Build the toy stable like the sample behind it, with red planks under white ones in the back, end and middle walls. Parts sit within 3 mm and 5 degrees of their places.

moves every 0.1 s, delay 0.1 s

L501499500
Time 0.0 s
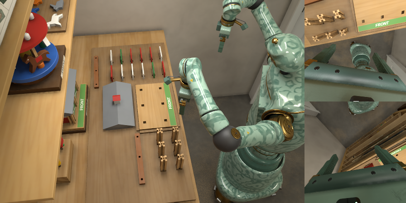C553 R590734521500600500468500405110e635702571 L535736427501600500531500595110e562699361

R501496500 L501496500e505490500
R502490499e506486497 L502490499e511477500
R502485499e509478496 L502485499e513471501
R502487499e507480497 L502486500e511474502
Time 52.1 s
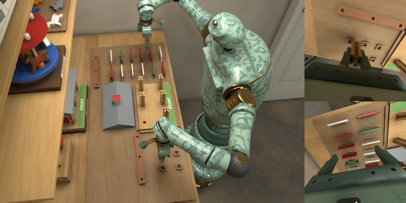C553 R490753547500600500511500401110e534710602 L507769386500600500488500599026e567716349

L484496548
L484497547
L483497548
L483497548
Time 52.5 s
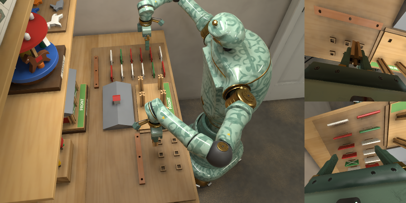C553 R490753547500600500511500401110e534710602 L500767406501600499488501599026e551711358

L484498548
L484499547
L484501545
L485504542
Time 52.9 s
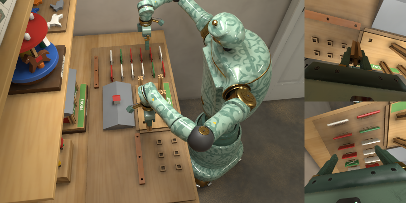C553 R490753547500600500511500401110e534710602 L493767427501600500488501599026e537707372

L489508530
L494511517
L498508506
hold
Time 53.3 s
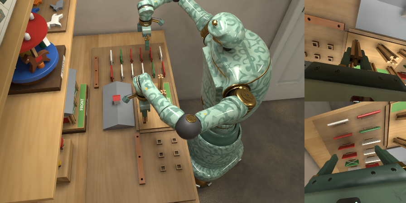C553 R490753547500600500511500401110e534710602 L489770438501600500488500599026e531709379

hold
hold
L500500499
L500502499
L500504499
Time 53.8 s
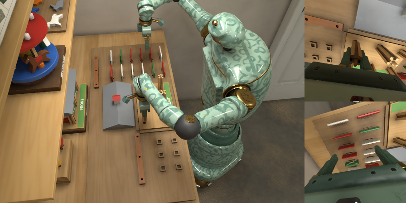C553 R490753547500600500511500401110e534710602 L489771438500600500488500599026e531709378

L500505499
L500505500
L501504500
L501504500
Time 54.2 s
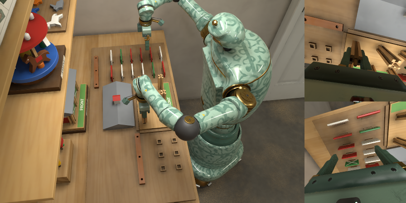C553 R490753547500600500511500401110e534710602 L489773438500600500488500599026e531710378

L501504500
L500505500
L500505500
L501504500
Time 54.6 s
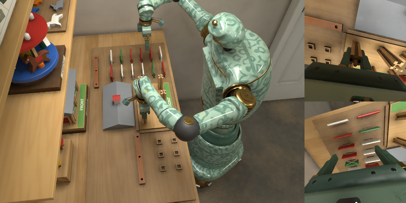C553 R490753547500600500511500401110e534710602 L489775438500600500488500599026e531712378

L501504500
L501503500
hold
hold
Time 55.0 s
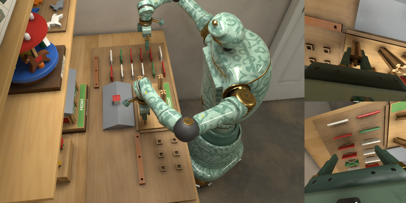C553 R490753547500600500511500401110e534710602 L489777438500600500488500599026e531712378

L500500500501500500521
hold
L500500500500500500500
L501500500
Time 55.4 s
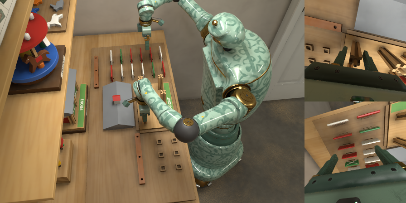C553 R490753547500600500511500401110e534710602 L489777438500600501488499599047e531713378

hold
hold
hold
R503502498500504500460 L500486500
R506504497500509500460 L500472500
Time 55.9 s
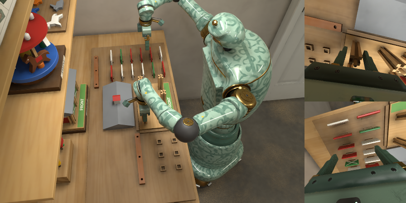C553 R490753547500600500511500401110e534710602 L489777437501600500488500599047e531711378

R510506495500514500460 L501458500
R512508493500517500460 L502450498
R513509493500519500460 L505448491
R513510493499520500500 L508452481
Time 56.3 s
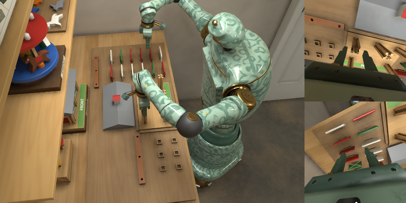C553 R494756544500600500489500401030e534712603 L489758437500600501488500599047e535700378

R513509492499519500500 L513464469
R513509492500519500500 L517477459
R513509492500519500500 L519490452
R513509493500519500500 L520499450
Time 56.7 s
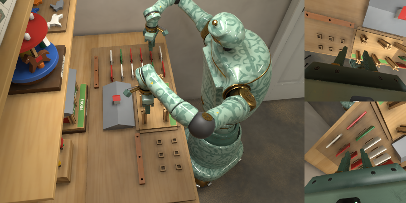C553 R499760541500600500461500408030e534715604 L495745423500600501488499599047e547697367

R513509493500519499500 L521503449
R512509493500519500500 L521505449499500500500
R512509493500519500500 L520507450
R512508494499520500500 L519509453
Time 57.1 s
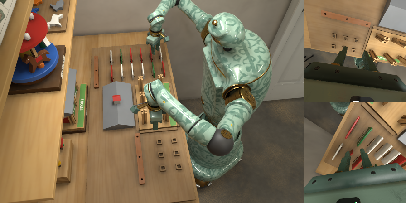C553 R505764538500600500437500422030e533717603 L503746401499600501488499599047e562703354

R511508494499520500500 L515511464
R510508494500519500500 L510512477
R509508495500519499500 L504509490
R508507495500519499500 L501503497
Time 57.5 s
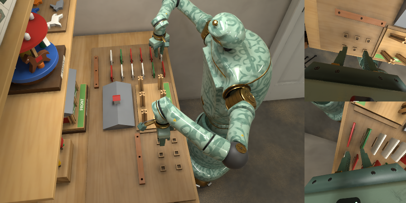C553 R509768536500600500417500444030e532720603 L509750388500600501489499599047e570709349

R508507496500519500500
R509508496500519500500
R512512494500519500500
R514516492500518500500
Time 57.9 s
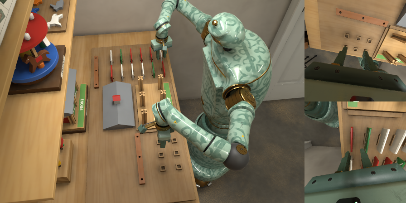C553 R513772534500600500405500469030e531722603 L509750388500600500489500599047e570709349

R511516493499515500500
R506513496499510500500
R502507499500505500500
hold
